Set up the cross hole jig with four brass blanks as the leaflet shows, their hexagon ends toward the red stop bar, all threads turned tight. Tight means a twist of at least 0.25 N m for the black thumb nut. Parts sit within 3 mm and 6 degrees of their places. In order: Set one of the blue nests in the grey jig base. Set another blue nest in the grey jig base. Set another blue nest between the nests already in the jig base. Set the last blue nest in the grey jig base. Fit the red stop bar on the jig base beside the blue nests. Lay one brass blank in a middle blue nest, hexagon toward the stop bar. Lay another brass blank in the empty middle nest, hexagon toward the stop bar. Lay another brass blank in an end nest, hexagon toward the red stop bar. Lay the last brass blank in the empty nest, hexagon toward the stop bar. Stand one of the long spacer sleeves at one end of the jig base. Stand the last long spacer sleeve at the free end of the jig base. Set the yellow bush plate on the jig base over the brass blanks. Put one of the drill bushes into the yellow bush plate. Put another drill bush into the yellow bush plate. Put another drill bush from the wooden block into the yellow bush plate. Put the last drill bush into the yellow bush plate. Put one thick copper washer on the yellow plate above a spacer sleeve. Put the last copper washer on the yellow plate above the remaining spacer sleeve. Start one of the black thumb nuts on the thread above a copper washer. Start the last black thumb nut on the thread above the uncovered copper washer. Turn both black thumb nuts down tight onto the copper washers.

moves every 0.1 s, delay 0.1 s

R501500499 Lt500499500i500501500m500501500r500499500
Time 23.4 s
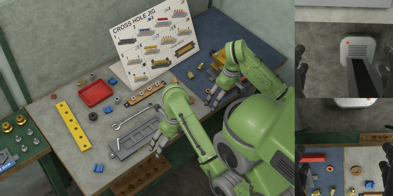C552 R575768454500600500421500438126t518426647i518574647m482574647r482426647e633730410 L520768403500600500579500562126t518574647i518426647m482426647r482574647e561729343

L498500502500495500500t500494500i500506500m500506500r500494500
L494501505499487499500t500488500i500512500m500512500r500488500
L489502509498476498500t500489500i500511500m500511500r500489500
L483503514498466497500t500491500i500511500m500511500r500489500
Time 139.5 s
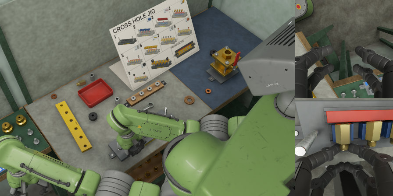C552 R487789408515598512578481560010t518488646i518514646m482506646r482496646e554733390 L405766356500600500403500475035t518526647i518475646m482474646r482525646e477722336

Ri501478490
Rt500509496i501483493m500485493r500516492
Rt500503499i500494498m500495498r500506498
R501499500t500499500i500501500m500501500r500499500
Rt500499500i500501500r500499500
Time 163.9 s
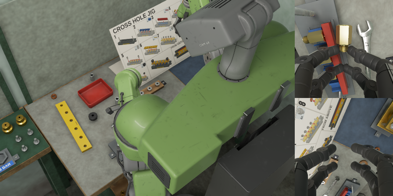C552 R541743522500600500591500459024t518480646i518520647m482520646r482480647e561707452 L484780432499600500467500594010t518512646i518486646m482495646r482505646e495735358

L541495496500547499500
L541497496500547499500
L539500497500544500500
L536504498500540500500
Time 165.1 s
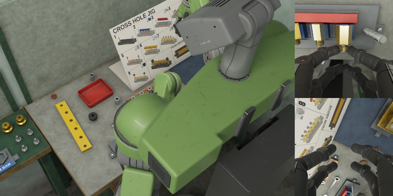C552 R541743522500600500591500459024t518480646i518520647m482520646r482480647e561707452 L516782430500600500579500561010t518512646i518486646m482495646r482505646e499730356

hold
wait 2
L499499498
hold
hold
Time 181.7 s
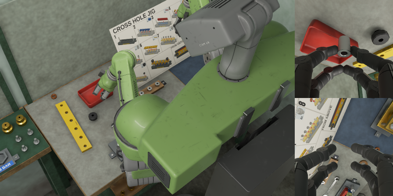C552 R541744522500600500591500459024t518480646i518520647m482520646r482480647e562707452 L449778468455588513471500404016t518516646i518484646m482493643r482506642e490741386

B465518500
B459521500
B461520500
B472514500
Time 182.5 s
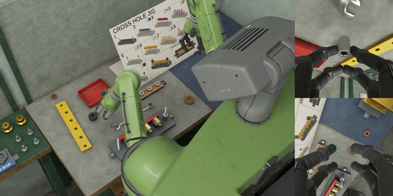C552 R545744501500600500591500459024t518480646i518520647m482520646r482480647e566708431 L453779447455588513471499404016t518516646i518484646m482493643r482506642e494741364

hold
hold
hold
hold
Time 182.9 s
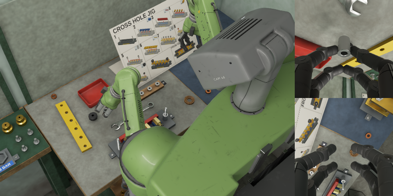C552 R545743500499600500591501459024t518480646i518520647m482520646r482480647e566707430 L454778447455588513471500404016t518516646i518484646m482493643r482506642e495742364

hold
hold
L503496493500495500500
L509489479500488500500
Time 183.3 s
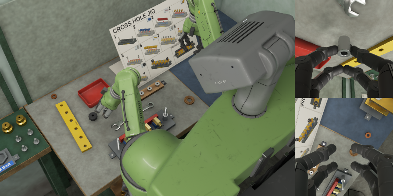C552 R545744501500600500591500459024t518480646i518520647m482520646r482480647e566707430 L454778446454588512474499403016t518516646i518484646m482493643r482506642e495741364

L514482465500481500500
L517477456500475500500
L520474452500471500500
L520476452500470500500
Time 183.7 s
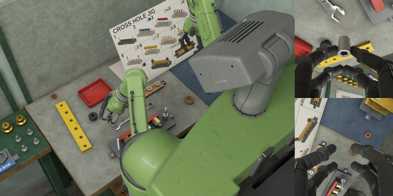C552 R545743500500600500591501459024t518480646i518520647m482520646r482480647e566707430 L460770431453588500502500400016t518516646i518484646m482493643r482506642e497741360

L518481456499471499500
L515487461499474499500
R500499498 L511495469499480500500
L508502477499487500500
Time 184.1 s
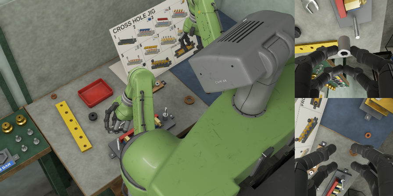C552 R545743500500600500591500459024t518480646i518520647m482520646r482480647e566707430 L467764413457589482539501408016t518516646i518484646m482493643r482506642e499730351

L504503488499493500500
hold
L500499499
hold
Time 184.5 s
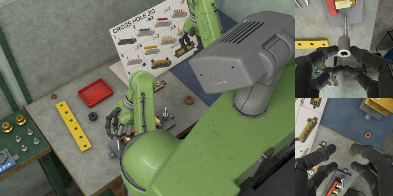C552 R545743500500600500591500459024t518480646i518520647m482520646r482480647e566707430 L469765409459588478547500412016t518516646i518484646m482493643r482506642e500726348

hold
hold
hold
L500500498
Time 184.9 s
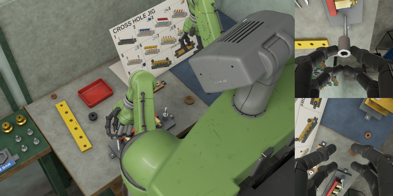C552 R545743500500600500591500459024t518480646i518520647m482520646r482480647e566707430 L469764409459588477547500412016t518516646i518484646m482493643r482506642e500725348

L501500497
hold
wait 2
L500500499
L500501498
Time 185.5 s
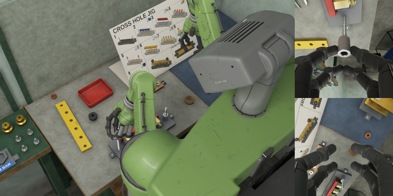C552 R545743500500600500591500459024t518480646i518520647m482520646r482480647e566707430 L469765409459588477547500412016t518516646i518484646m482493643r482506642e500725347

L500504498e500501499
L500508498e500502499
L500513499e500504499
L500517499e500507498
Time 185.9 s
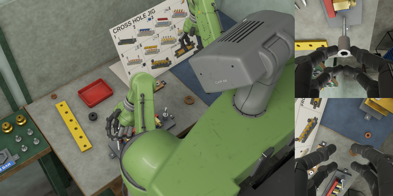C552 R545743500500600500591500459024t518480646i518520647m482520646r482480647e566707430 L469767409459588477547500412016t518516646i518484646m482493643r482506642e500727347

L500523499501500500500
L500529498e500514497
L500529499
L501525499
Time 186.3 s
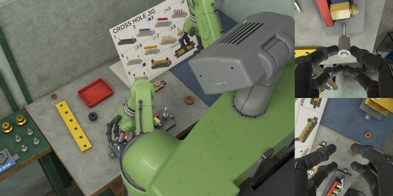C552 R545743500500600500591500459024t518480646i518520647m482520646r482480647e566708430 L469777408459588477547500412016t518516646i518484646m482493643r482506642e500731346

L501518499
L500512499
L500505499
Lt500488496i500514495r500495498
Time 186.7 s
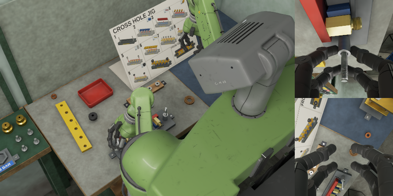C552 R545743500500600500591500459024t518480646i518520647m482520646r482480647e566708430 L469786409459588478547500412016t518516646i518484646m482493643r482506642e500735346

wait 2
Lt500494498i500508498m500503499r500497499
Lt500501500i500501500m500500501r500499500
Li500499500m500499500r500501500
Lt500502500m500498500r500502500
Lt500502499i500498499m500498499r500502499
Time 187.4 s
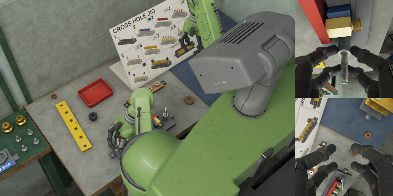C552 R545743500500600500591500459024t518480646i518520647m482520646r482480647e566708430 L469786409459588478547500412020t518518647i518482647m482492643r482507643e500735345

L500498499t500502500i500497500m500497500r500503500
L500493499t500508500i500491500m500487502r500513502
L500488499t500513500i500486500m500480503r500521503
L500483498t500515500i500485500m500478503r500523503
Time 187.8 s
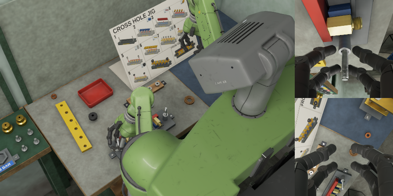C552 R545743500500600500591500459024t518480646i518520647m482520646r482480647e566708430 L469784409459588478547500412031t518524647i518477646m482484644r482515644e500735346

L497478499500502500500m500484502r500517502
L487478506501511497500
L475483513502522493500m500496500
L463494520503532489500m500498500
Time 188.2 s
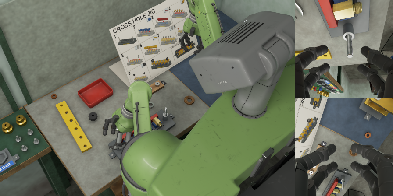C552 R546743500500600500591501459024t518480646i518520647m482520646r482480647e566708430 L464775412460591486532499405055t518536646i518465646m482465647r482535646e498732345

L455506524503539487500e483503505
L452513527501543486500r500501500
L452517528499543487500
L451517529497543487500
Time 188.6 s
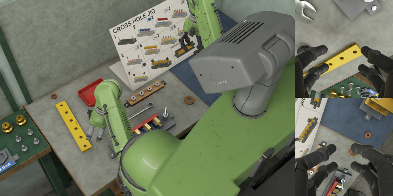C552 R545743500500600500591501459024t518480646i518520647m482520646r482480647e566708430 L444780424478597505472499404056t518536646i518464646m482465647r482535646e489731351

L452517529495542488500
L456516526495539490500
L463514522494534492500
L473510516495525494500
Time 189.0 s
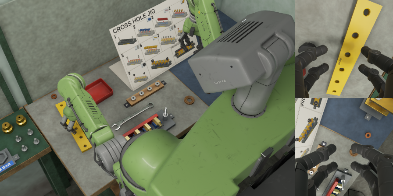C552 R545743500500600500591500459024t518480646i518520647m482520646r482480647e566708430 L426787436497600503425499434056t518536646i518464646m482465647r482536646e471721370

L483506510497517497500
L493503504499509499500
L499499500
hold
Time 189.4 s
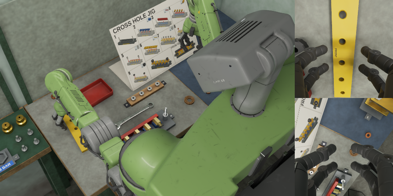C552 R545743500500600500591500459024t518480646i518520647m482520646r482480647e566707430 L421789439501600500415500447056t518536646i518464646m482465647r482536646e465716376

hold
L500500499
hold
L500502499
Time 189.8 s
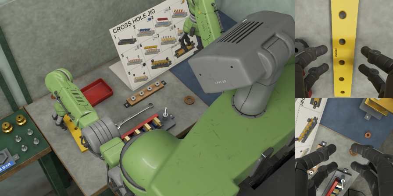C552 R545743500500600500591500459024t518480646i518520647m482520646r482480647e566707430 L421789439500600500415500447056t518536646i518464646m482465647r482536646e465716376

L501507498
L501511498
L501512499
L500510499
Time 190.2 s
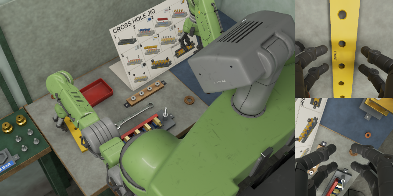C552 R545743500500600500591500459024t518480646i518520647m482520646r482480647e566707430 L421793439500600500415500447056t518536646i518464646m482465647r482536646e465717376

L500507498
L500504498
hold
hold
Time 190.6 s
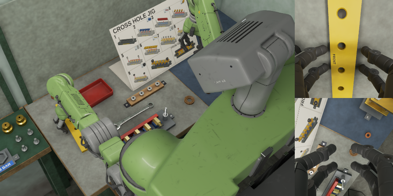C552 R545743500500600500591500459024t518480646i518520647m482520646r482480647e566707430 L421796439500600500415500447056t518536646i518464646m482465646r482536646e465718376

Lt500497500i500502500m500503500r500498500
Lt500492500i500508500m500508500r500492500
Lt500488500i500512500m500512500r500489500
Lt500497499i500505499m500506499r500495499
Lt500488497i500519495m500520495r500481495
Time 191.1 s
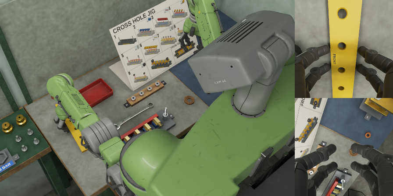C552 R545743500500600500591500459024t518480646i518520647m482520646r482480647e566707430 L421796439500600500415500447042t518529647i518470646m482469647r482530646e465718376

Lt500476491i500534486m500534486r500467487
L500498498t500469487i500543479m500543479r500458480
L500490499
L502481499500501501500
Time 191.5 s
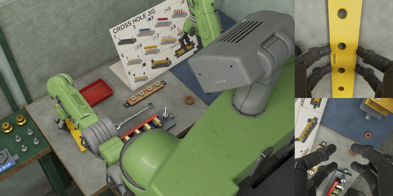C552 R545743500500600500591500459024t518480646i518520647m482520646r482480647e566707430 L422796439500600500415500447037t518526646i518473646m482473646r482526646e465718376

L514473498501508501500
L531467495501517500500
L547467492500526500500
L556468492500531500500
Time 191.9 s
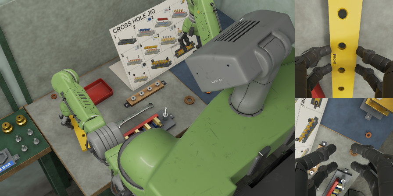C552 R545743500500600500591500459024t518480646i518520647m482520646r482480647e566707430 L430787438500600500407500462037t518526646i518473646m482473646r482526646e470719372

L560472491500533500500
L559473492500534500500
L559474492499534500500
L559474492499534500500
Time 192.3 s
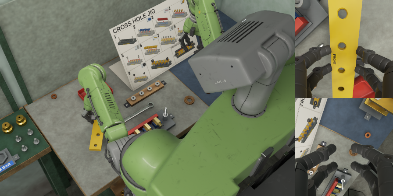C552 R545743500500600500591500459024t518480646i518520647m482520646r482480647e566707430 L455776434499600501401499511037t518526646i518473646m482473646r482526646e484719363

L560476491500534499500e523497486
L561479491500534499500
L557486491500533499500
L550492492500529499500
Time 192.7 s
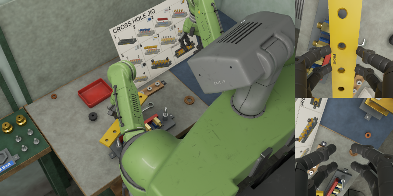C552 R545743500500600500591500459024t518480646i518520647m482520646r482480647e566707430 L483768430499600501421499562037t518526646i518473646m482473646r482526646e496718354

L538499494500522499500
L525501496500514500500
L511501497500507500500
L503498498
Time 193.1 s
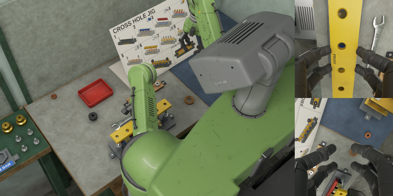C552 R545743500500600500591500459024t518480646i518520647m482520646r482480647e566707430 L495770428499600500437499578037t518526646i518473646m482473646r482526646e500718352

L500496498500500499500
hold
hold
L501497499
L501499499
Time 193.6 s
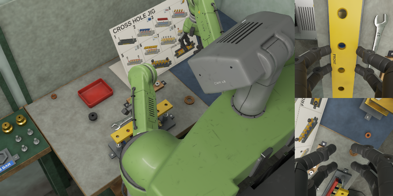C552 R545743500500600500591500459024t518480646i518520647m482520646r482480647e566708430 L495770428500600500438500578037t518526646i518473646m482473646r482526646e500718351

L501503498
L500507498
L500510498
L500510498500500500500
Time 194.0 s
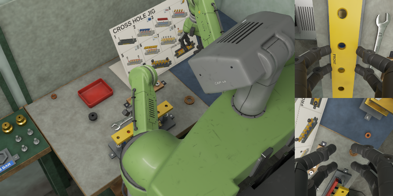C552 R545743500500600500591500459024t518480646i518520647m482520646r482480647e566708430 L495773428500600500438500578037t518526646i518473646m482473646r482526646e500720351

L500515498
L500520498
L500517498
L500510498
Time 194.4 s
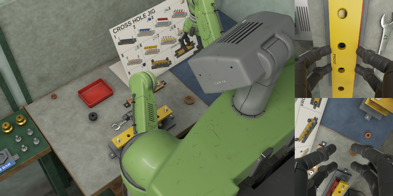C552 R545743500500600500591500459024t518480646i518520647m482520646r482480647e566708430 L495781428500600500438500578037t518526646i518473646m482473646r482526646e500723351

L500503499
hold
hold
hold
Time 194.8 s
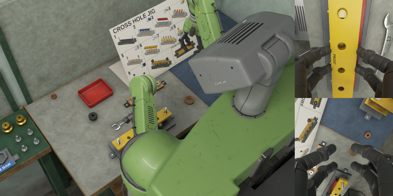C552 R545743500500600500591500459024t518480646i518520647m482520646r482480647e566708430 L495783428500600500438500578037t518526646i518473646m482473646r482526645e500725351

L500502498t500478491i500533486m500533487r500468487
Lt500492498i500512497m500512497r500488497
Lt500501500i500500501m500500501r500501500
Lt500501500i500499500m500499500r500501500
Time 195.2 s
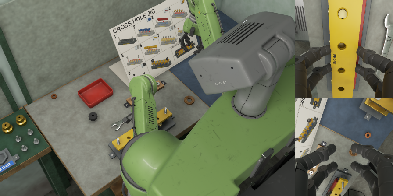C552 R545743500500600500591500459024t518480646i518520647m482520646r482480647e566708430 L495784428500600500438500578039t518527646i518472646m482472646r482527646e500725351

Lt500501500i500499500m500499500r500501500
L500499498t500502500i500498500m500498500r500501500
L500488498t500505500i500495500m500495500r500505500
L500478501500502500500t500506500i500495500m500495500r500506500e499495505
